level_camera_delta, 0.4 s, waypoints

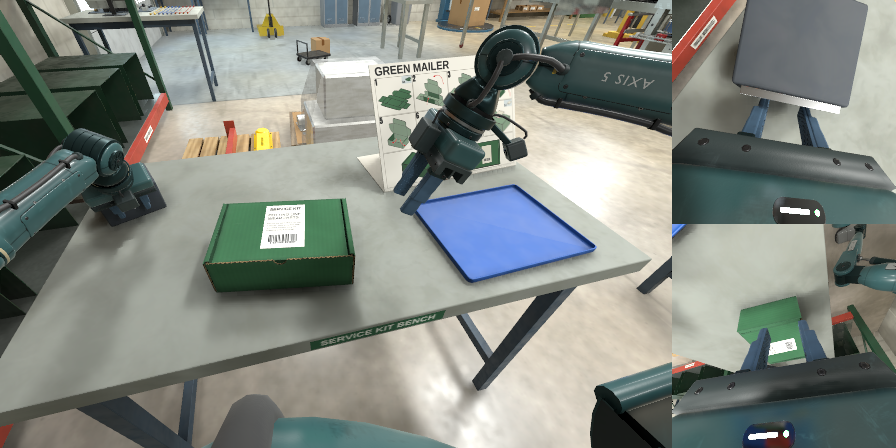R 109 275 373, -42 91 -3, 6 0 -100, 40. L -448 408 514, -30 86 41, 78 -2 62, 41. Base. Camera 1248, 0 66 75, 100 0 0

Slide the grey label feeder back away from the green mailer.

R500500500 L513448422487506492509 B500500500
